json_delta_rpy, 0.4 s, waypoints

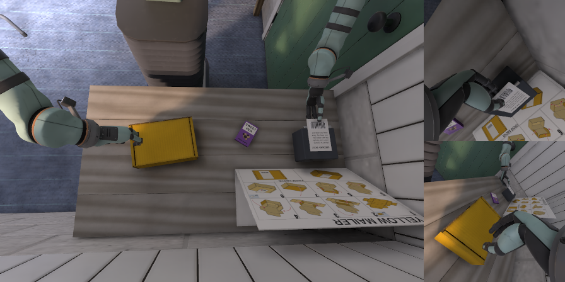R 550 -69 914, 7 1 -100, -8 100 0, 22, tips 13 22 105, 18 56 105, 4 57 105. L 455 542 839, 100 2 0, 0 0 100, 9, tips 13 -27 104, 18 -48 106, 3 -49 105. Base. Camera 671 124 1500, -20 7 -98, 1 100 7

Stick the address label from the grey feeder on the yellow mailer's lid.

{"right": {"position": {"x": -0.1, "y": -0.1, "z": 0.0}, "thumb": {"thumb_x": -0.1, "thumb_y": 0.2, "thumb_z": -0.1}, "index": {"index_x": -0.1, "index_y": -0.3, "index_z": 0.2}, "middle": {"middle_x": 0.0, "middle_y": 0.2, "middle_z": 0.1}}, "left": {"position": {"x": -0.1, "y": 0.2, "z": 0.0}, "grip": 0.00, "thumb": {"thumb_x": 0.1, "thumb_y": -6.0, "thumb_z": 0.0}, "index": {"index_x": 0.0, "index_y": 6.0, "index_z": 0.0}, "middle": {"middle_x": 0.0, "middle_y": 6.5, "middle_z": 0.0}}}
